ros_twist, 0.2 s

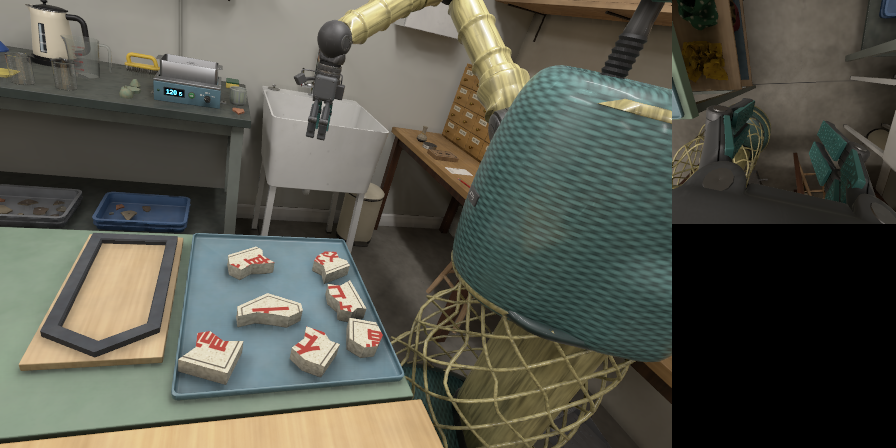R 580 -267 1009, 0 0 -100, 0 -100 0, 82. Camera 506 764 1306, -3 -87 -49, -98 -8 21

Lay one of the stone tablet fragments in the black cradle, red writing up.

twist: {linear: {x: -0.005, y: 0.195, z: 0.002}, angular: {x: 0.01, y: 0.00, z: 0.04}}
gripper: {position: 0.078}
